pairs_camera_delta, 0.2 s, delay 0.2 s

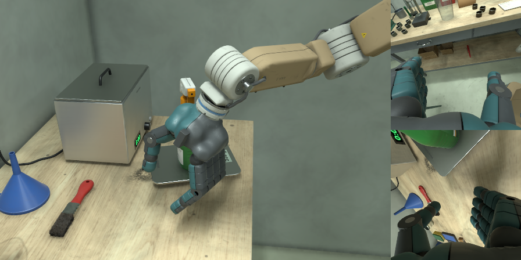R -52 100 824, -44 76 49, 77 60 -23, 81, tips 0 -53 181, 43 53 184, 14 53 184, -14 53 184, -43 53 184. L 435 437 148, -78 52 35, 20 -32 93, 156, tips 0 97 180, 43 -93 183, 14 -93 183, -14 -93 183, -43 -93 183. Camera 573, -1 -88 -48

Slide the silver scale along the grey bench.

R: position x=-8 y=-36 z=-48 rotation rx=-0.1 ry=-0.3 rz=+0.6 grip=+9 thumb thumb_x=+0 thumb_y=-5 thumb_z=-1 index index_x=+0 index_y=+3 index_z=+0 middle middle_x=+0 middle_y=+4 middle_z=-1 ring ring_x=+0 ring_y=+4 ring_z=-1 little little_x=+0 little_y=+3 little_z=+0 | L: position x=+0 y=+0 z=+0 rotation rx=+0.0 ry=+0.0 rz=+0.1
